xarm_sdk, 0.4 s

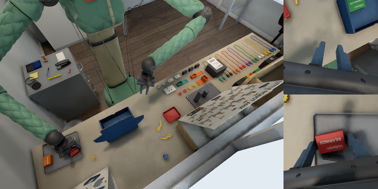R 669 -578 28, 26 3 -97, 13 -99 0, 72. L 611 12 196, 20 -31 -93, -59 -80 14, 26. Base. Camera 1050 -217 1033, -45 22 -87, 50 86 -4
right.set_servo_cartesian([669.1, -578.3, 28.1, 180.0, -15.0, 7.5])
right.set_gripper_position(556)
left.set_servo_cartesian([611.0, 11.6, 196.0, 171.5, -19.8, -33.5])
left.set_gripper_position(204)
base.move(0.0, 0.0, 0.0)

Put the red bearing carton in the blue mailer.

right.set_servo_cartesian([669.6, -578.7, 28.0, 180.1, -14.9, 7.5])
right.set_gripper_position(172)
left.set_servo_cartesian([611.3, 11.4, 195.8, 171.4, -19.8, -33.4])
